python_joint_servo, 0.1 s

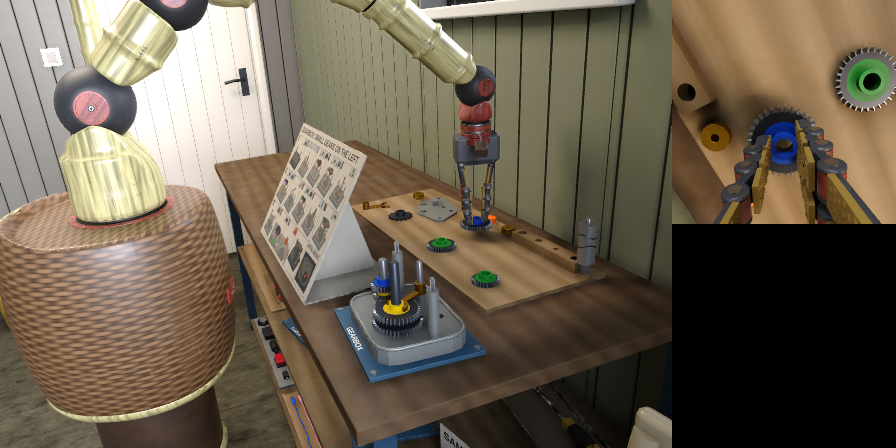R joints -14 45 27 61 0 47 -70, 733 182 65, 1 0 -100, -100 9 -1, 22. Torso joints 252. Base. Camera 428 -911 494, -1 93 -36, 99 -3 -10
arm.servo_j([-0.252, 0.778, 0.465, 1.066, 0.002, 0.819, -1.227])
arm.gripper.move(0.022)
torso.move(0.252)
base.move(0.000, 0.000, 0.000)

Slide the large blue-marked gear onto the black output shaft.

arm.servo_j([-0.224, 0.667, 0.478, 1.148, 0.003, 0.835, -1.255])
arm.gripper.move(0.012)
